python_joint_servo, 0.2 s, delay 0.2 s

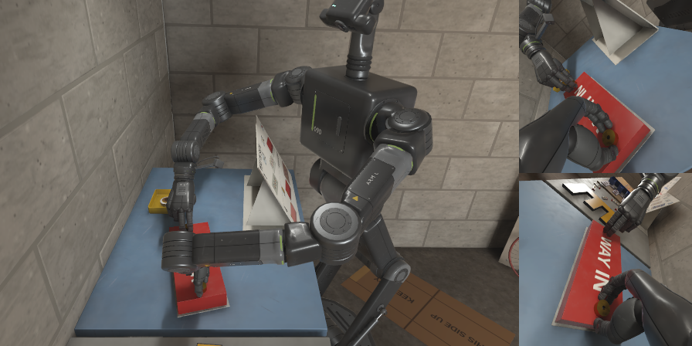R joints 59 47 -77 100 75 -47 -13, 455 -130 62, 0 -1 -100, 48 88 -1, 28, tips 14 25 124, 25 67 125, 7 69 125, -10 42 56, -22 42 51. L joints 67 23 -74 54 107 -84 -93, 506 116 64, -1 1 -100, 47 88 0, 27, tips 15 -25 125, 23 -67 125, 7 -68 125, -10 -43 56, -22 -41 51. Torso joints 388. Base. Camera 707 760 750, -42 -77 -49, -88 47 3
right.servo_j([1.036, 0.824, -1.352, 1.748, 1.311, -0.827, -0.224])
right.gripper.move(0.028)
right.move_thumb(0.014, 0.025, 0.124)
right.move_index(0.025, 0.067, 0.125)
right.move_middle(0.007, 0.069, 0.125)
right.move_ring(-0.010, 0.042, 0.056)
right.move_little(-0.022, 0.042, 0.051)
left.servo_j([1.177, 0.400, -1.300, 0.946, 1.861, -1.459, -1.619])
left.gripper.move(0.027)
left.move_thumb(0.015, -0.025, 0.125)
left.move_index(0.023, -0.067, 0.125)
left.move_middle(0.007, -0.068, 0.125)
left.move_ring(-0.010, -0.043, 0.056)
left.move_little(-0.022, -0.041, 0.051)
torso.move(0.388)
base.move(0.000, 0.000, 0.000)

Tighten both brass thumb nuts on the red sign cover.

right.servo_j([1.094, 0.666, -1.315, 1.417, 1.808, -1.187, -1.220])
right.gripper.move(0.030)
right.move_thumb(0.014, 0.024, 0.124)
right.move_index(0.024, 0.069, 0.125)
right.move_ring(-0.010, 0.041, 0.062)
right.move_little(-0.021, 0.040, 0.055)
left.servo_j([1.110, 0.648, -1.333, 1.390, 1.665, -0.960, -0.792])
left.gripper.move(0.030)
left.move_thumb(0.015, -0.024, 0.124)
left.move_index(0.023, -0.068, 0.125)
left.move_ring(-0.010, -0.042, 0.059)
left.move_little(-0.022, -0.040, 0.054)
